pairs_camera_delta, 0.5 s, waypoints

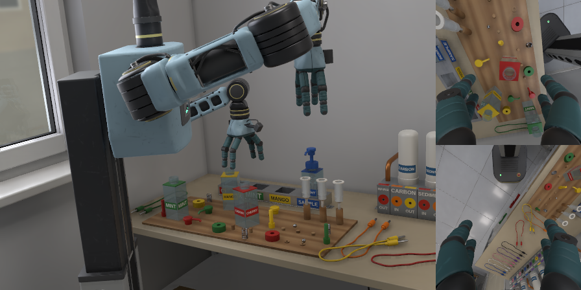R 215 -94 1258, 8 97 24, 2 -24 97, 112, tips 19 -66 131, 19 66 131, -19 66 131, -19 -66 131. L 79 46 1705, 8 97 24, -77 21 -61, 105, tips 19 60 131, 19 -61 131, -19 -61 131, -19 61 131. Base. Camera 1482, -8 -97 -24

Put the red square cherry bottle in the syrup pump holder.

R: position x=+0 y=+0 z=+0 rotation rx=+0.1 ry=+0.0 rz=-0.1 | L: position x=+1 y=+26 z=+5 grip=-25 thumb thumb_x=+0 thumb_y=-13 thumb_z=+0 index index_x=+0 index_y=+13 index_z=+0 middle middle_x=+0 middle_y=+13 middle_z=+0 ring ring_x=+0 ring_y=-13 ring_z=+0 | base forward=+0 left=+0 turn_left=+0.0
